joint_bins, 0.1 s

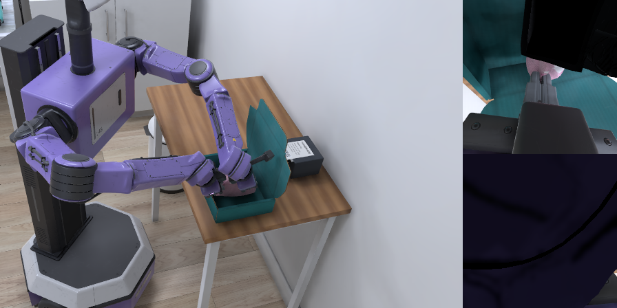R joints 121 38 54 109 -45 -37 25, 509 -25 76, 18 59 -79, 59 -71 -39, 6. L joints 102 -8 69 53 -47 -131 -44, 591 42 75, 16 59 -79, -59 70 40, 3. Torso joints 607. Base. Camera 770 -1023 1151, -17 72 -67, 93 34 13

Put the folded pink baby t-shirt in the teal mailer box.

126 130 129 126 131 127 126 13 124 121 127 116 128 125 124 12 128 128 128 128
